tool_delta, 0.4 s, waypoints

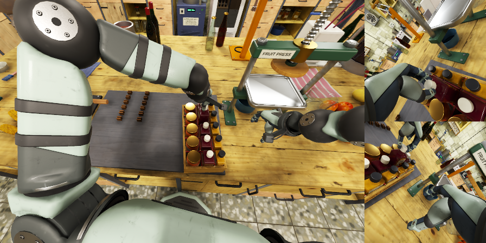R 274 414 246, 0 100 0, -3 0 100, 71, tips 13 -2 105, 20 81 106, 6 81 105, -9 34 55. L 95 432 373, 4 100 -1, -36 1 -93, 17, tips 13 -23 104, 20 -53 106, 5 -52 105, -8 -36 47. Base. Head 13 56. Camera 621, 0 83 56, 100 0 0

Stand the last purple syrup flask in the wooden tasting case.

R500500500500500501501t500500500i500500500m500500500r500500500 L498500541500500500486t501489497i499507497m500504498r500500500 B500500500
